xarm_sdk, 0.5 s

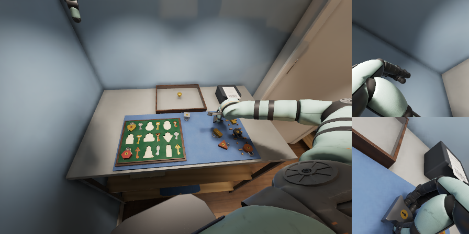R 441 -440 24, 0 0 -100, 79 -61 0, 24, tips 13 20 105, 20 58 105, 5 56 106. L 479 27 515, 13 15 -98, -98 -10 -15, 81, tips 13 10 103, 18 -89 104, 3 -90 105. Base. Head -22 45. Camera 109 -33 565, 60 -27 -75, -38 -93 3
right.set_servo_cartesian([440.6, -439.6, 24.5, -179.9, 0.2, 52.4])
right.set_gripper_position(255)
right.move_thumb(13.2, 20.2, 104.5)
right.move_index(20.0, 57.8, 105.4)
right.move_middle(5.4, 56.1, 105.7)
left.set_servo_cartesian([479.3, 26.6, 515.2, -171.5, 7.5, -82.8])
left.set_gripper_position(850)
left.move_thumb(12.7, 10.3, 103.3)
left.move_index(17.8, -89.0, 104.3)
left.move_middle(3.4, -89.5, 105.2)
base.move(0.0, 0.0, 0.0)
head.move(-22.2, 44.7)

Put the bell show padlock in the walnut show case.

right.set_servo_cartesian([439.8, -432.8, 53.9, -179.8, 0.2, 54.4])
right.set_gripper_position(89)
right.move_thumb(13.9, 32.4, 101.7)
right.move_index(19.0, 51.8, 104.4)
right.move_middle(4.6, 48.5, 102.7)
left.set_servo_cartesian([479.2, 26.5, 515.3, -171.5, 7.4, -82.8])
